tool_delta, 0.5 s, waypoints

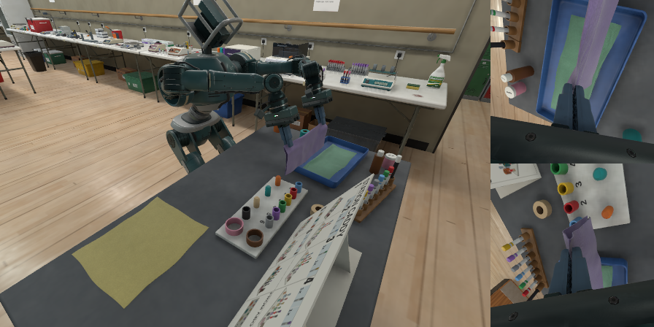R 155 403 750, 32 91 -26, -69 41 59, 2. L 321 403 941, 31 91 -27, -69 41 60, 2. Base. Camera 1333, 1 55 84, 100 -1 0

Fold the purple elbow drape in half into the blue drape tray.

R430461535513500501501 L428458536513500501501
